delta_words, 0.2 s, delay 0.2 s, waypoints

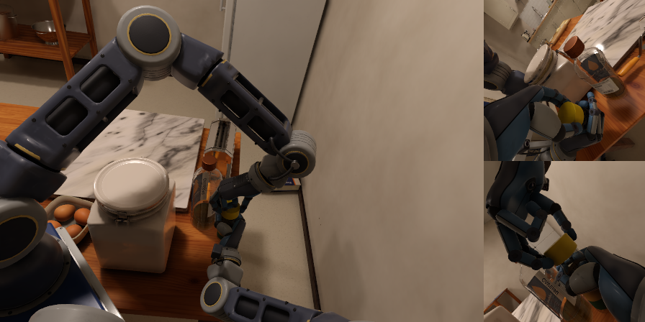R 24 604 511, -59 -9 80, 80 -1 60, 0, tips 19 46 85, 18 54 106, 4 27 79, -8 32 84. L 50 561 478, 0 100 -1, 100 0 -3, 34, tips 14 -16 104, 20 -62 105, 6 -62 105, -9 -36 47. Camera 1487, 9 66 75, 99 -13 0

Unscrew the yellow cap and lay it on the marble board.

R right 0 tipaway 0t503520483i499493498m500496494r501497498 L up 12 tipaway 0 close 16t503464485i498520494m499517493r500500500
